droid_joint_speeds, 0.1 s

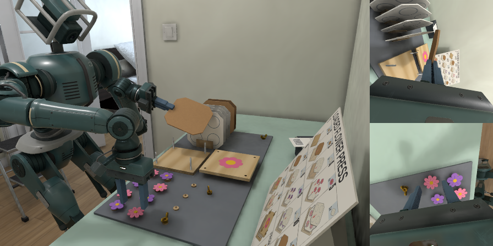R joints 96 43 -105 66 -81 81 -68, 574 -332 815, 0 1 -100, -100 0 0, 52. L joints 28 0 -44 127 -32 -96 -81, 485 54 944, 94 7 -32, 32 -41 85, 3. Torso joints 270. Base. Camera 959 -818 1232, -41 85 -33, 91 42 -4

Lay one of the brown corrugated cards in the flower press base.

[0.00, 0.00, 0.00, 0.00, 0.00, 0.00, 0.00, 0.53, -0.31, -0.27, -0.06, -0.15, -0.17, 0.14, 0.64, 1.00, 0.000, 0.000, 0.000, 0.00]
